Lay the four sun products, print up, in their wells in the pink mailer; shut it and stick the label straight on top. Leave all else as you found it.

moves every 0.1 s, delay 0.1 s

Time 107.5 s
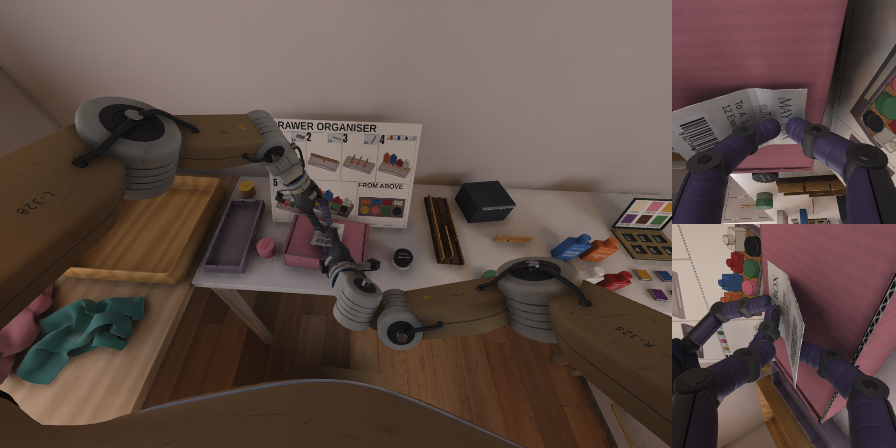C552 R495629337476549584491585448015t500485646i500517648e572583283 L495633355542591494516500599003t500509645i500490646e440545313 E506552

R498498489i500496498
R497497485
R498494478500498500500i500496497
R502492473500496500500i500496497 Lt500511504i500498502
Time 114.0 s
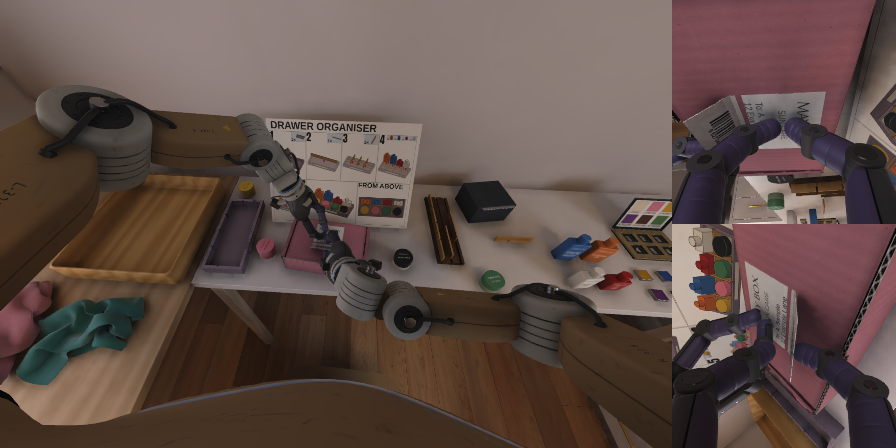C552 R495630334473561574488575434013t500485646i500515646e577590276 L493633349542590493518499598002t500508645i500490646e432542314 E506552

Lt500503502i500500501
hold
Ri500499500 Lt500504502
hold
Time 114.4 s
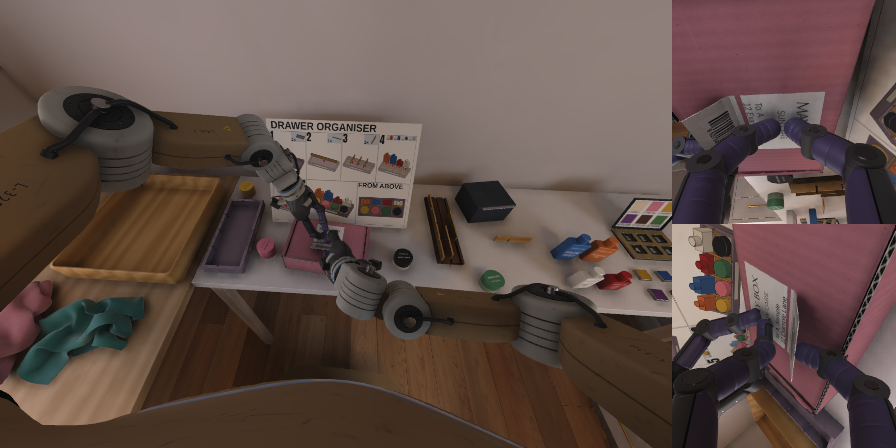C552 R495630334473561574488575434014t500485646i500515647e577590277 L493633349542590493518499598002t500508645i500490646e433542314 E506552

R500498500 Lt500505502
Li500500501
hold
Lt500505502
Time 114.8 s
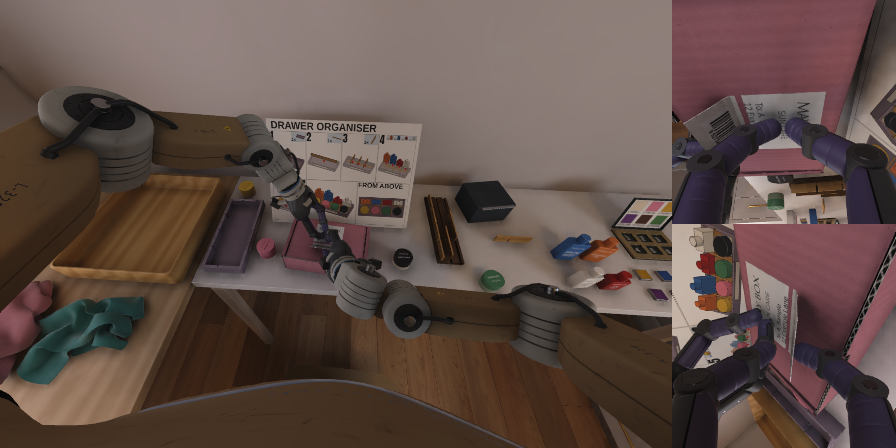C552 R495630334473561574488575434013t500485646i500514646e576591277 L493633349542590493518499598002t500509645i500491646e433542314 E506552

Lt500506503
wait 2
R500499497 Lt500506503
R500499496499500500500
R499498495 Lt500507503
R499498494 Li500499502
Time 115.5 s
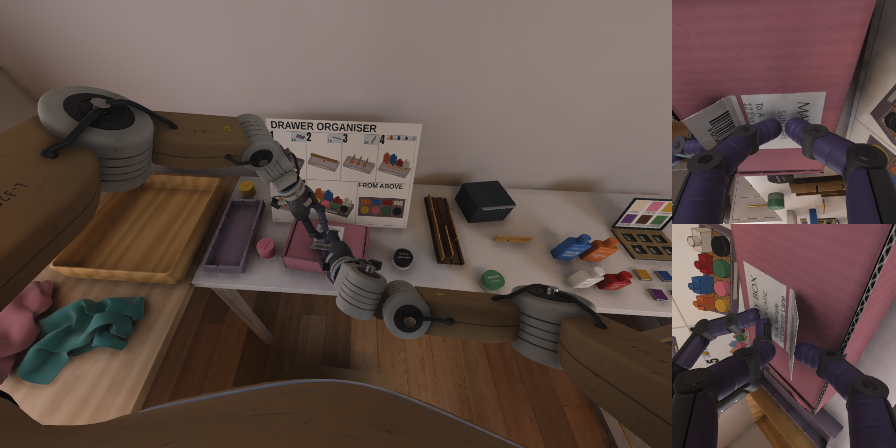C552 R495630333474562574488574434014t500485646i500516647e576591276 L493633349542590493518499598002t500509645i500491646e433542314 E506552

R499498494499500500500 Lt500507504
R499498494 Lt500508504
R498498493499500501500
R500498495499500501500 Li500498501
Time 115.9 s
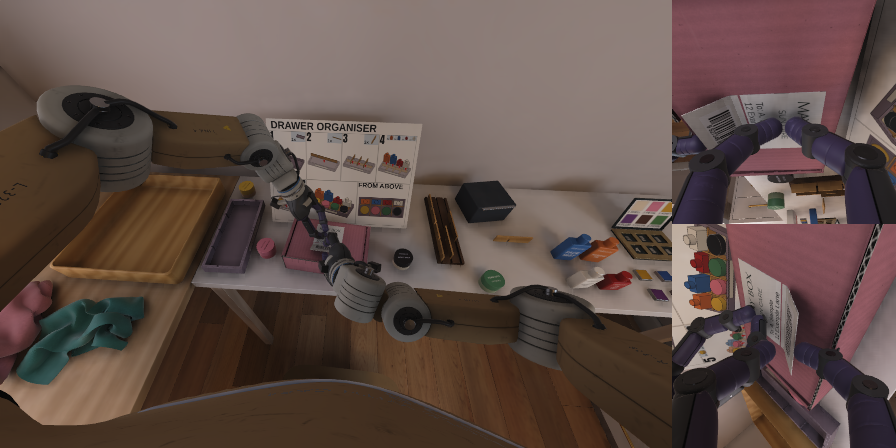C552 R495630331474563573488573433013t500485646i500515647e576591276 L493633349542590493518499598001t500509646i500491647e433542314 E506552

R500499496 Lt500508503
R500500497499500500500
Lt500509503
hold
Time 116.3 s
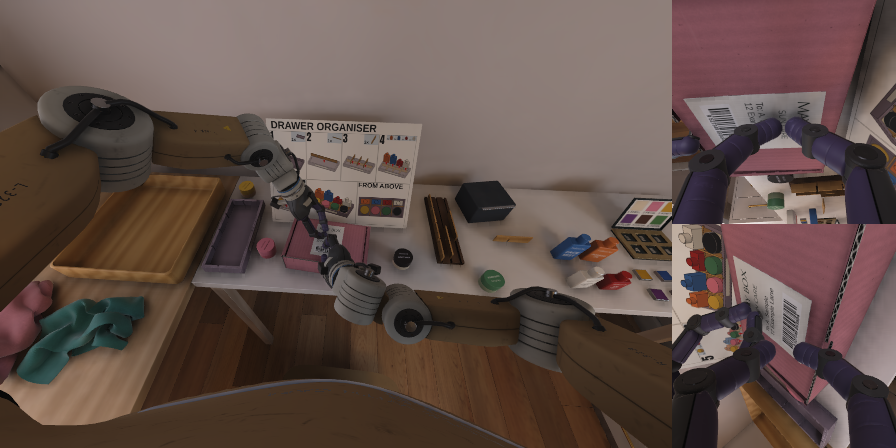C552 R494630330473564572488572432013t500485646i500515647e576592276 L493633349542590493518499598002t500509646i500491647e433542314 E506552

R501499499 Li500497501
Lt500509504
Lt500510504
hold
Re502495505 Li500497501
Re503488512
Re503485514 Lt500511504
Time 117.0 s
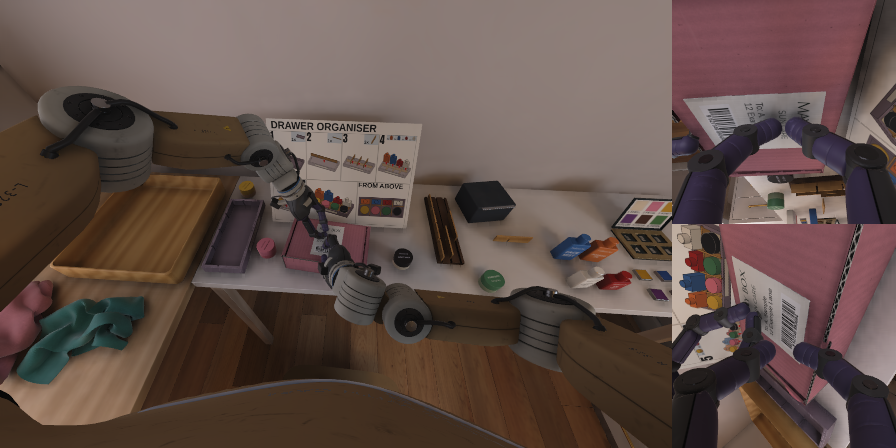C552 R494630330473564572488572432013t500485646i500515647e577589278 L493633350542590493518499598002t500509645i500491646e433542314 E506552

Re502486513
Re501486512 Li500497501
R506494493499496500500 L502501496t500512504
R513487485499492500500 L505494495499499501500
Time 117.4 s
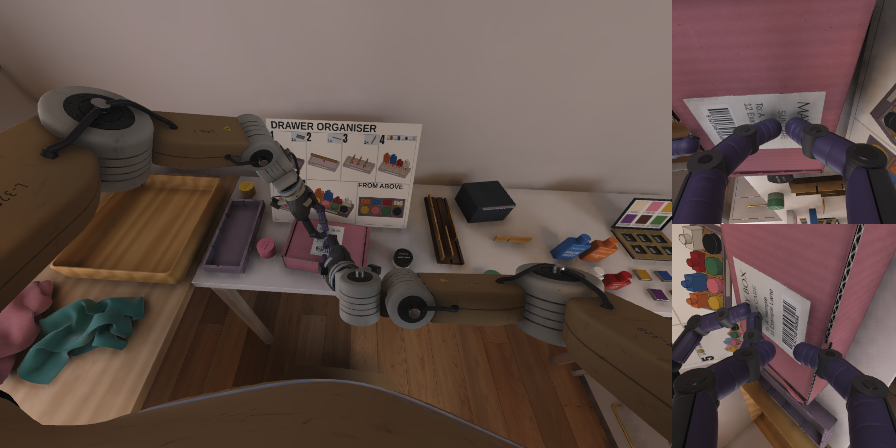C552 R495630330473563573488573432013t500485646i500515647e579583283 L493633349542590493518499598003t500509646i500490646e433542314 E506552

R523483481498490500500 L508492501t500511504
R532480482496489500500e538520470 L507494509t500502501i500501500
R537479484496489499500e530527462 L503500509t500493498
R539481486497490499500e521515473 L500506504t500491497i500502500
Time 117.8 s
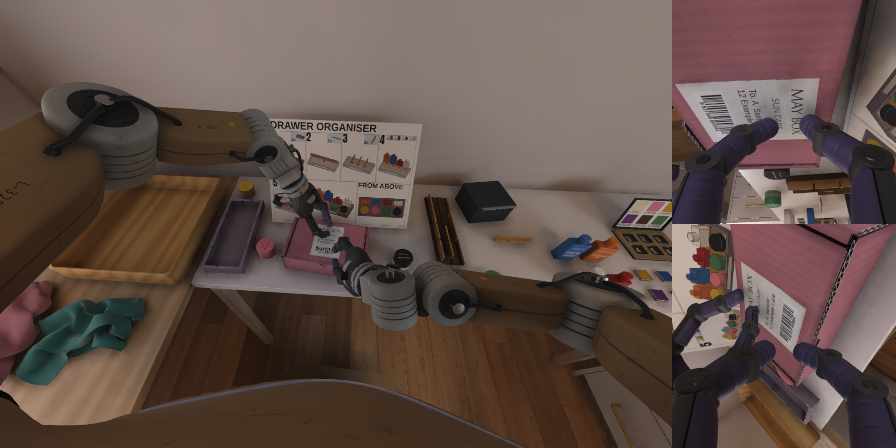C552 R507621322461566564500569428013t500485646i500515647e593590272 L495632351541591492517500599013t500518649i500489647e436542313 E506552

R540482487497490499500e524494493 L499508500t500493497i500501499
R541482487496490499500e534477504 L499506498t500495498
R539484487496490499500e543467504 L498502496
R534485488496491499500e542467498 L498495495t500497499
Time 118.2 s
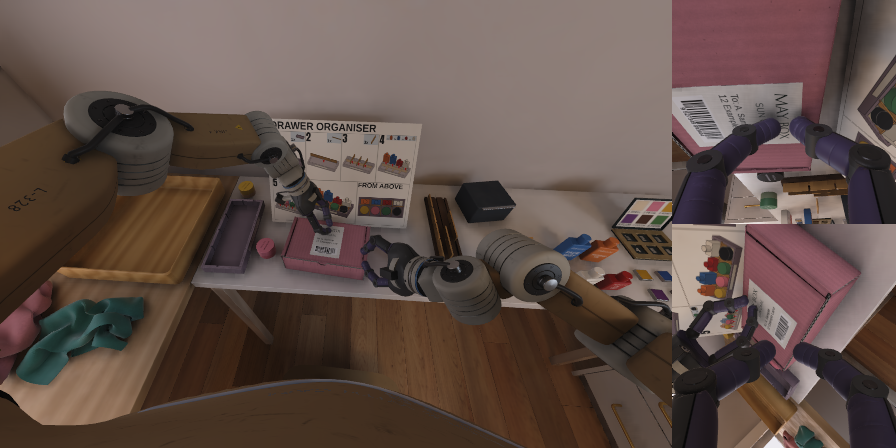C552 R521615317454568556510567427013t500485646i500515647e607583270 L495633353542591493517499599005t500512646i500490646e437543313 E506552

R524487491497493500500e531477494 L497492487
R510492495 L495494472t500498500
L493501469t500500501
R498498499 L495507483t500501501
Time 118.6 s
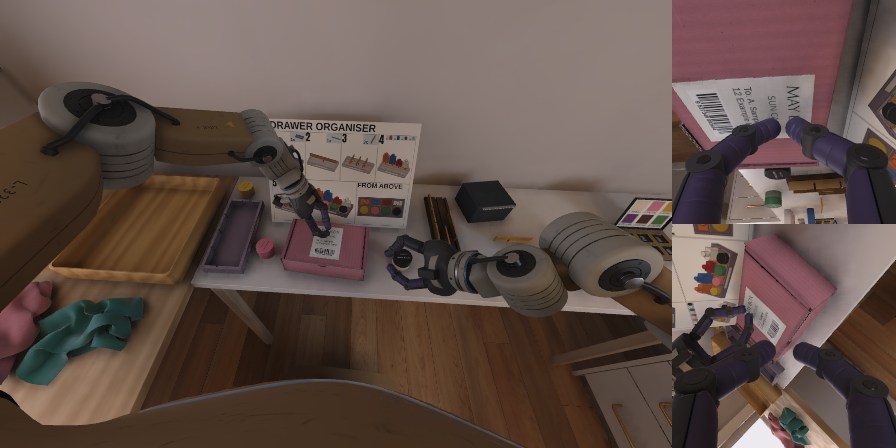C552 R530611314449570550515565426013t500485646i500515647e615577268 L493632344541591493517500599003t500509646i500490646e428540313 E506552

L498509495
L500506498
L499501497t500502501
L499495497t500503501
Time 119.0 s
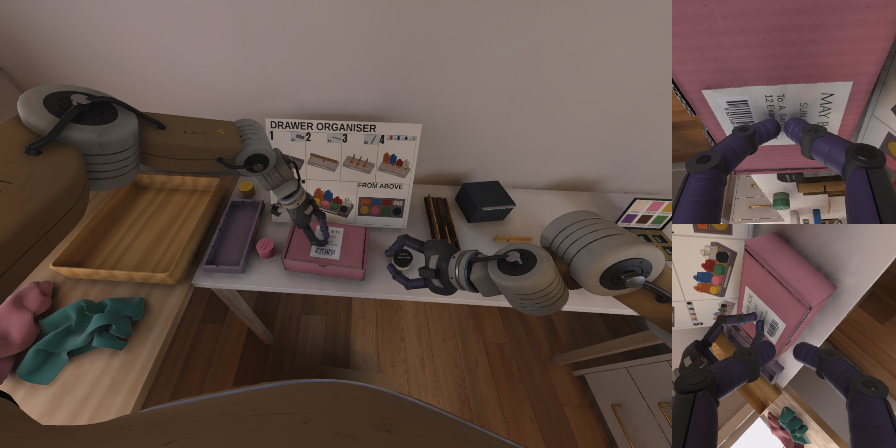C552 R530611314449570550516565425013t500485646i500515647e615577268 L493633343542591493517500599003t500509645i500490646e428541314 E506552

L498492490
L496494477
L495501475
L497507486t500499500
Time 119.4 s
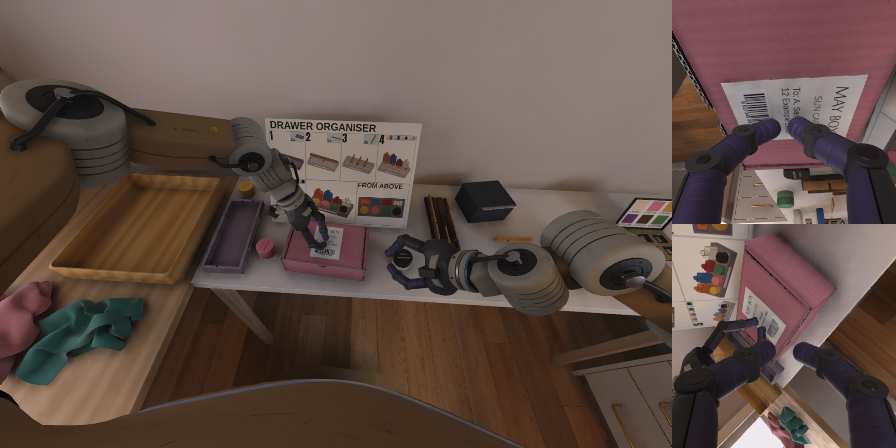C552 R530611314449570550516565425013t500485646i500515647e615577268 L492632336541591493517500599005t500511646i500490646e423540313 E506552

L499509496
L499506499
hold
Lt500501501i500501501
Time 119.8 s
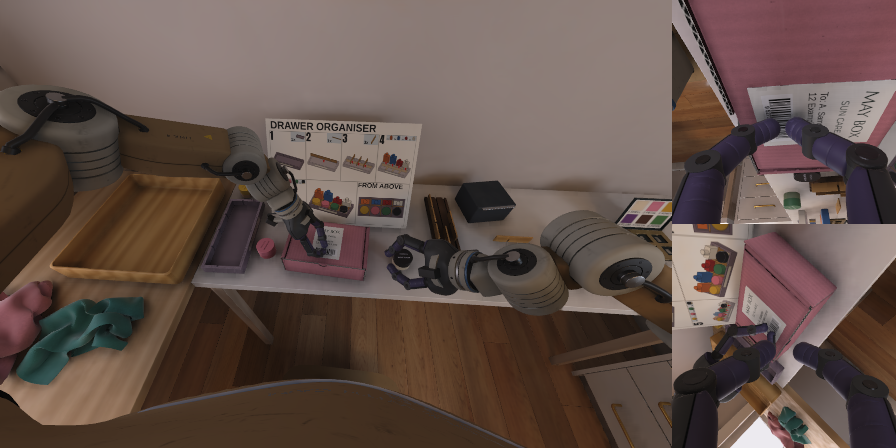C552 R530611314449570550516565425013t500485646i500515647e615577268 L492633336542591493517499599003t500509645i500490646e423541313 E506552

hold
Lt500502501
hold
hold
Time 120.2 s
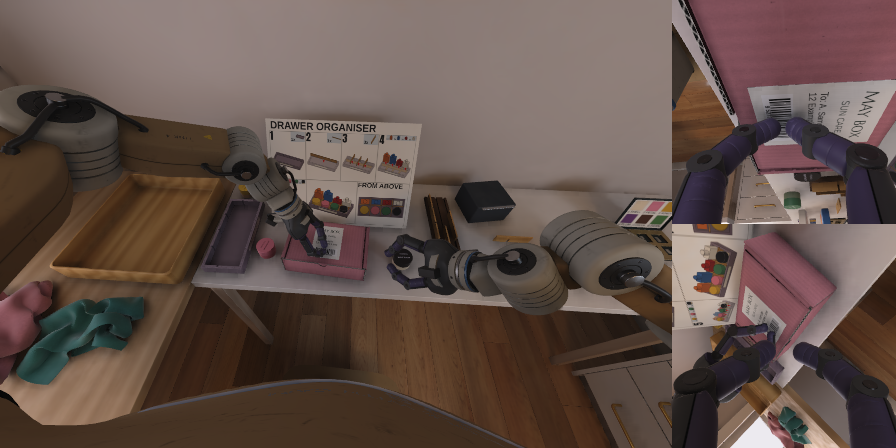C552 R530611314449570550516565425013t500485646i500515647e615577268 L492633336542591493517500599003t500510645i500490646e423541313 E506552

L499493498t500509501i500494501
L496482498t500518501i500485501
L488473498502499500500t500515500i500486500e484481498
L478473497503499499500t500506499i500492499e474478496
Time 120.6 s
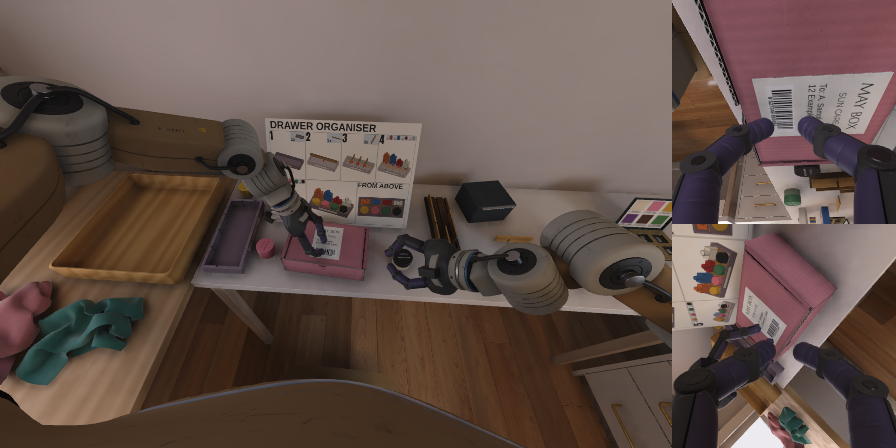C552 R530611314449570550515565425013t500485646i500515647e615577268 L490627335541591494516499599029t500525646i500479647e419536312 E506552

L469476497503499499500t500499499
L464479497504498499500t500498500
L463481497504498499500
L464481498504499499500
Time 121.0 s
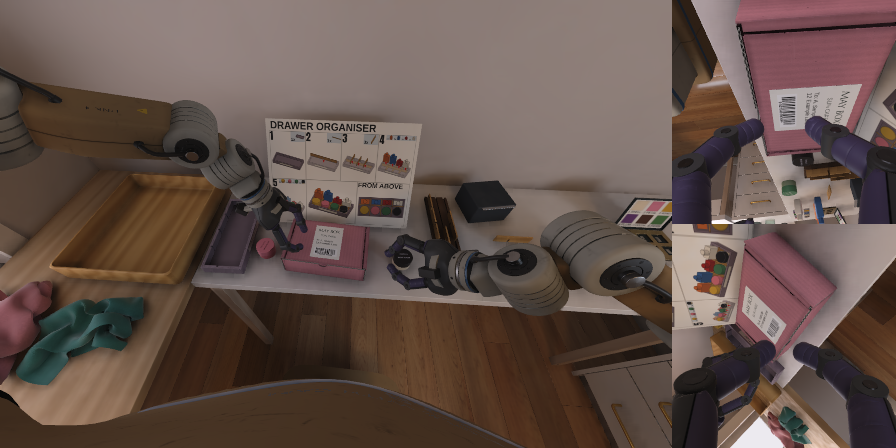C552 R530611314449570550516565425013t500485646i500515647e615577268 L476619335543590501513492599031t500524646i500477646e403530308 E506552

L463481497503499499500
L465482497503498499500
L468483497503498499500
L474486497503499500500
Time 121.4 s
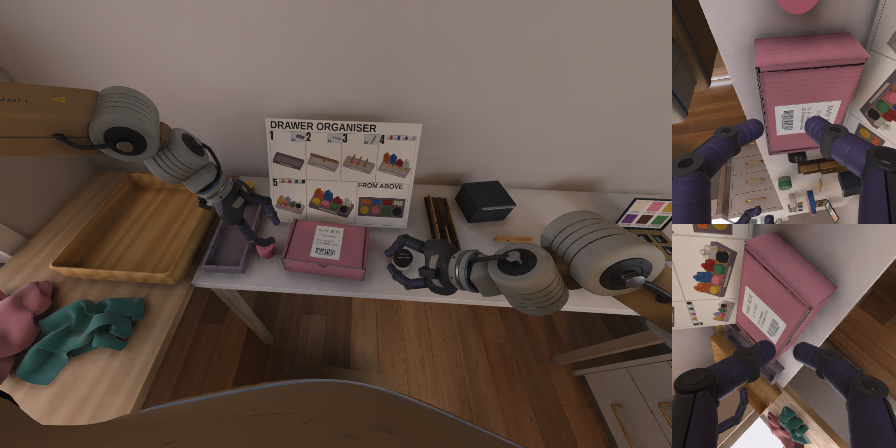C552 R530611314449570550516565425013t500485646i500515647e616577268 L460610334545589508510486599031t500524646i500477646e389526299 E506552

L486492498
L496497499
hold
hold
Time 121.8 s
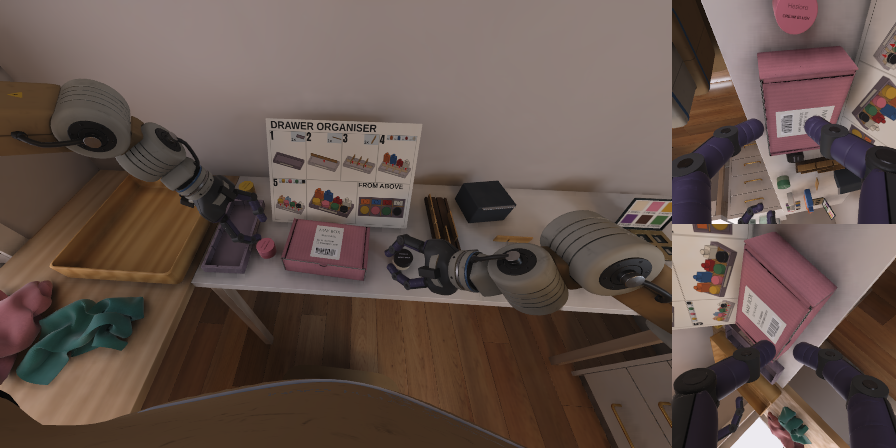C552 R530611314449570550516565425013t500485646i500515647e616577268 L457609334544589508510486598031t500524646i500477646e386526296 E506552

hold
hold
hold
hold
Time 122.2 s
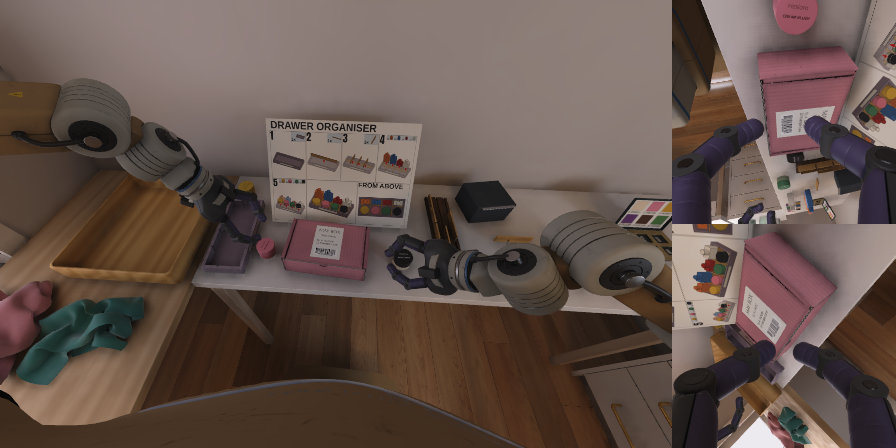C552 R530611314450570550516565425013t500485646i500515647e616577268 L457609334544589508510486598031t500524646i500477646e386526296 E506552

hold
hold
hold
hold
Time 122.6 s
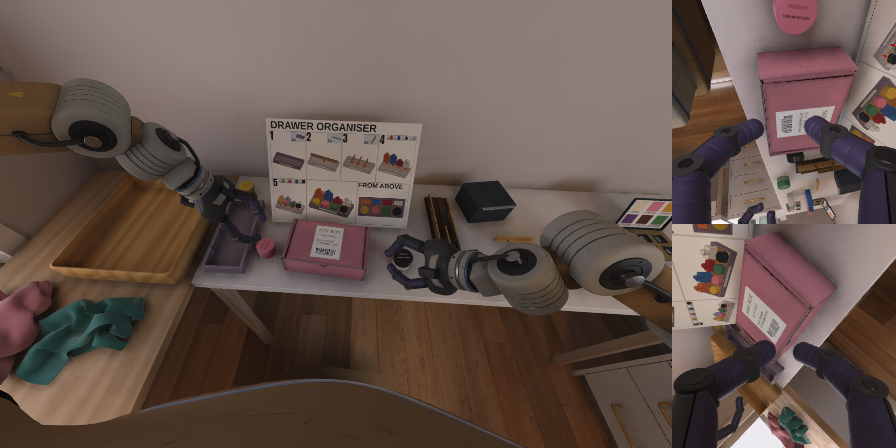C552 R530611314450570550516565425013t500485646i500515647e616577268 L457609334544589508510486598031t500524646i500477646e386526296 E506552

done
